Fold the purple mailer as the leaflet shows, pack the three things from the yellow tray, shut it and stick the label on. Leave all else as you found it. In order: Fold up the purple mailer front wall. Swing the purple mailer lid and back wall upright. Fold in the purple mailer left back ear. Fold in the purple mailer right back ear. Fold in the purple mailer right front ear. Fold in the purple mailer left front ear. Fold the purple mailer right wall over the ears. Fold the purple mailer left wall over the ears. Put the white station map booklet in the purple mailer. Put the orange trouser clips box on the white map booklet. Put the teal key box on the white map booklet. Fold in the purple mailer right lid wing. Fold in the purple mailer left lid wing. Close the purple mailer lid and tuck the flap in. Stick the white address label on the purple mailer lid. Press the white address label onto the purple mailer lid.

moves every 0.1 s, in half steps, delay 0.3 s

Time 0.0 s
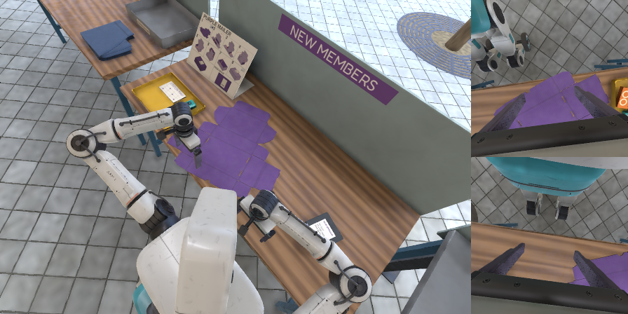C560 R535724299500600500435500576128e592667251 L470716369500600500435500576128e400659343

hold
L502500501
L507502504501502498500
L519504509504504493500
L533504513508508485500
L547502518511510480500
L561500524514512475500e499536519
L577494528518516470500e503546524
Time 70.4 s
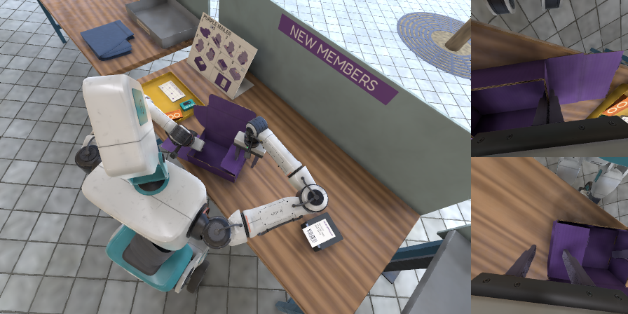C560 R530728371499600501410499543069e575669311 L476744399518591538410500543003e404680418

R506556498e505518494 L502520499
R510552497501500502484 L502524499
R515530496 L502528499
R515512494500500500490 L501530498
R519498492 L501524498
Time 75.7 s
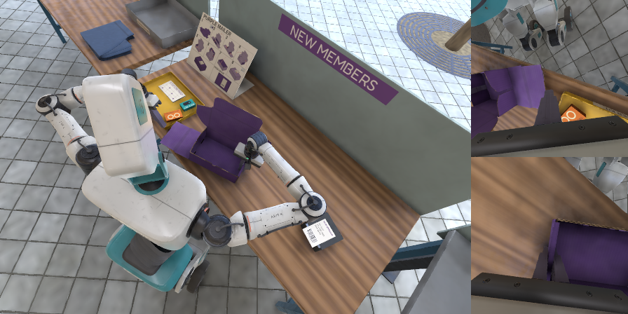C560 R530746371489599505410488542009e578679305 L433731417538591484418541539000e343683396

L503530497
L500506500
hold
R500500500
hold
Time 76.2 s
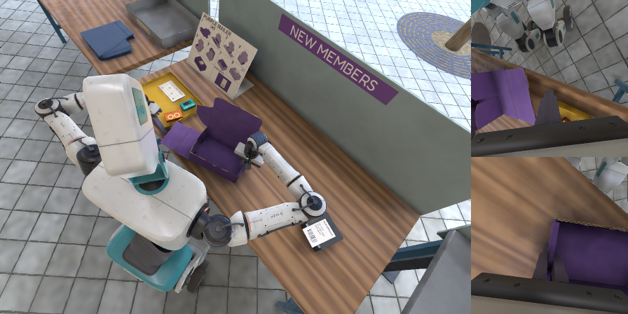C560 R530746371490599505410489542009e578679305 L432745418538591482418542539000e341686394

hold
L499500498
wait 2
L500500500
hold
L504500499
L526502488
L550500477e527498528
L557488473e532498530
L552472477500500500520
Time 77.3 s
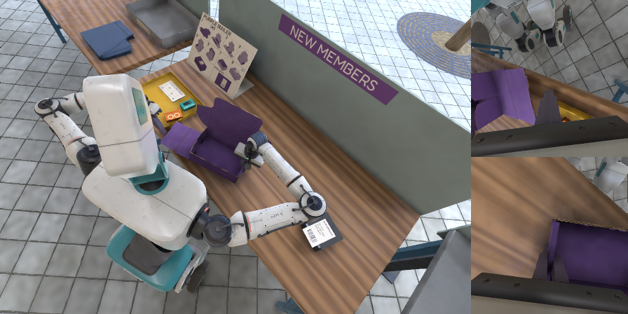C560 R530746371490599505410488542009e578679305 L433745417538591482418542539000e341686394

R498502501497500497500 L536458481
R488504503496500493500 L527448484499502498540
R489506505496500493500 L522444489499502498540
R490506503494500493500 L526442488500500500540
L533448484502500506540
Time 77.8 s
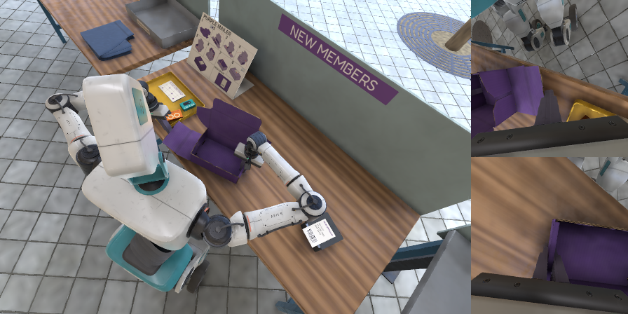C560 R532746371494600503410493542009e578678306 L445739412538591482418542539000e348686401

L542454479503502510526
L555464474506500513500
R498506501498500501500 L564474471507500517500e594468545
L564488471508500521500
L561502472511500524500
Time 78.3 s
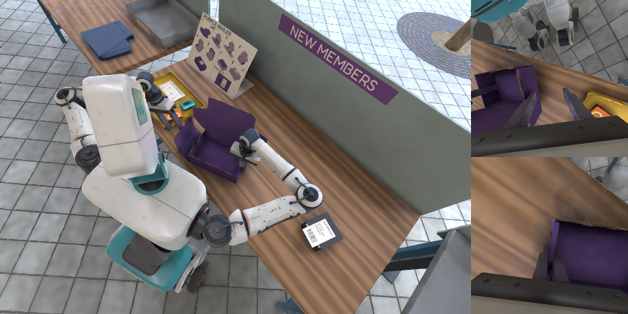C560 R531747371500600501409500542009e576677311 L453725408535592484417538540070e358682407

L555518474511500524500
L552528477511500524496
L544534481511502524500
L541538482511502522488
L539540482506500513500
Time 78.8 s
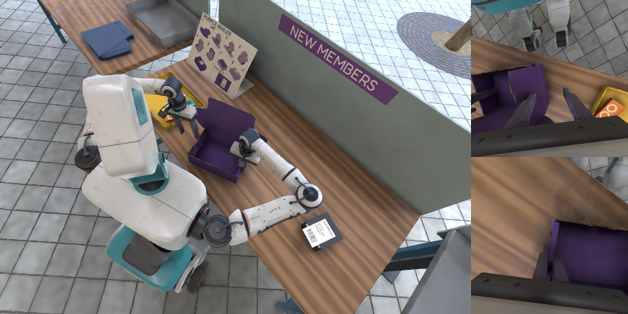C560 R530747371501600501409500542009e576677312 L469722400516599493411517542070e387674417

L532546487501500504482
L517550493
L506552498499500498494
L497554503500500500500
L493554504500500500483
